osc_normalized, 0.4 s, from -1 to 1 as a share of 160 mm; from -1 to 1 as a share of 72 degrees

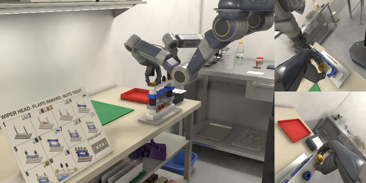R 520 -142 1087, 0 0 -100, 34 -94 0, 32, tips 15 23 124, 24 70 126, 6 70 125, -10 41 65, -22 39 59. L 521 36 1088, 0 0 -100, 31 95 0, 32, tips 15 -23 124, 24 -70 125, 6 -70 125, -10 -40 66, -21 -39 59. Base. Camera -316 1422 1509, 54 -80 -28, -83 -56 0

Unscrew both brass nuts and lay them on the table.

[-0.001, -0.001, 0.002, 0.000, 0.000, 0.000, 0.33, 0.000, 0.000, 0.000, 0.000, 0.000, 0.000, 0.000, 0.000, 0.000, 0.000, 0.000, 0.000, 0.000, 0.000, 0.000, -0.006, 0.001, 0.001, 0.000, 0.001, -0.005, 0.34, 0.000, 0.000, 0.000, 0.000, 0.000, 0.000, 0.000, 0.000, 0.000, 0.000, 0.000, 0.000, 0.000, 0.000, 0.000, 0.000, 0.000, 0.000]
